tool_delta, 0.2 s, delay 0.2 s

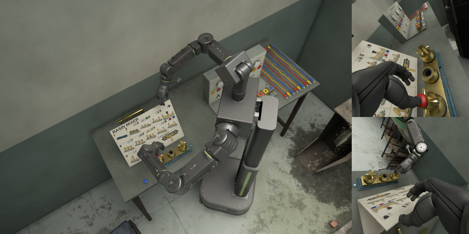R -177 1382 967, 1 100 1, -46 1 -89, 39, tips 13 13 105, 20 65 105, 5 65 105, -8 34 55, -18 33 50. L -221 1552 702, 0 100 0, -50 0 -87, 33, tips 12 -16 105, 20 -62 105, 5 -62 105, -8 -34 55, -18 -33 49. Base. Camera 1692, -7 85 52, 100 8 0

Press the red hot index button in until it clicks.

R500500500500500500499t501500500i499500500m500501500r500500500l500500499 L501499511500500500499t500499500i499500500m500499500l500500501 B500500500
